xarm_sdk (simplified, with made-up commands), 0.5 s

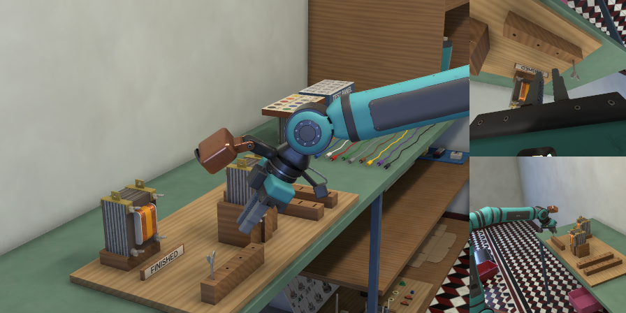R 666 324 143, 46 29 -84, -73 66 -17, 16. Base. Camera -61 1214 653, 61 -73 -31, -77 -64 -3
arm.set_servo_cartesian([665.5, 324.2, 142.9, -168.6, 31.2, -126.1])
arm.set_gripper_position(127)
base.move(0.0, 0.0, 0.0)

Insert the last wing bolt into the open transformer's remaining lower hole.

arm.set_servo_cartesian([659.6, 388.3, 161.9, -173.5, 5.0, -88.6])
base.move(0.0, -0.1, 0.0)
